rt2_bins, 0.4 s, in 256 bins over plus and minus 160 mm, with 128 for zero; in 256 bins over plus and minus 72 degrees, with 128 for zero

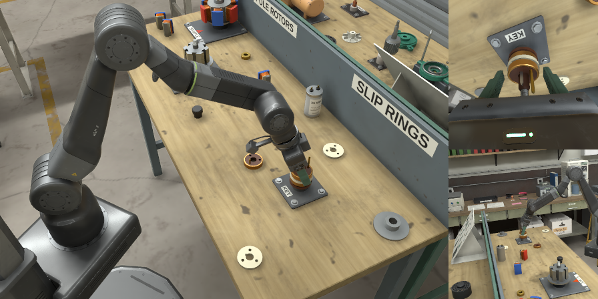R 419 -508 80, 23 -29 -93, 79 61 0, 72. Camera -311 -716 903, 60 37 -71, 48 -88 -4

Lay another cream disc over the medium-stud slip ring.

0 128 129 133 128 128 128 72
